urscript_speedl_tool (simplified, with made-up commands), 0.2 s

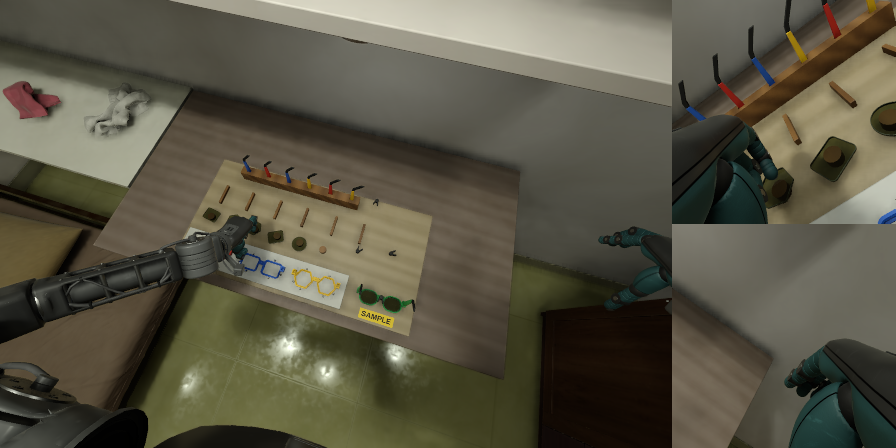R 477 479 99, 0 100 0, 30 0 96, 96, tips 15 -12 123, 21 106 124, 4 106 125, -13 107 122. L -247 764 244, 0 100 0, -28 0 -96, 31, tips 16 -15 108, 16 -79 108, 6 -43 74, -10 -40 66. Base. Head 17 69. Camera 820, 0 93 36, 100 0 0

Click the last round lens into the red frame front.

right: speedl(in_tool([0.000, 0.000, 0.000, 0.00, 0.00, 0.00]), a=5)
right: rq_move(0)
right: set_thumb([0.000, 0.000, 0.000])
right: set_index([0.000, 0.000, 0.000])
right: set_middle([0.000, 0.000, 0.000])
right: set_ring([0.000, 0.000, 0.000])
left: speedl(in_tool([0.243, -0.078, 0.001, -0.01, 0.00, 0.02]), a=5)
left: rq_move(172)
left: set_thumb([0.000, 0.000, 0.000])
left: set_index([0.000, 0.000, 0.000])
left: set_middle([0.000, 0.000, 0.000])
left: set_ring([0.000, 0.000, 0.000])
set_base([0.000, 0.000, 0.00])
set_head([0.00, 0.00])
